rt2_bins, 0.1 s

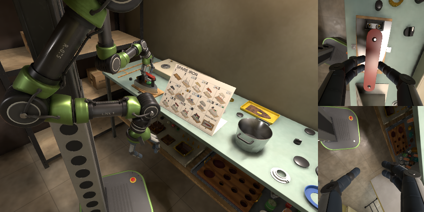R 161 -217 152, 31 1 -95, 95 4 31, 49, tips 0 -34 146, 12 32 147, -12 32 147. L 364 501 132, 1 -1 -100, 91 41 0, 24, tips 0 22 145, 12 -19 146, -12 -19 146. Base. Camera 13 -731 775, 28 76 -59, 95 -31 4

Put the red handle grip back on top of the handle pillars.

0 128 128 128 128 128 128 155 128 128 128 128 128 128 128 128 128 128 129 126 128 128 128 237 128 128 128 128 128 128 128 128 128 128 128 128
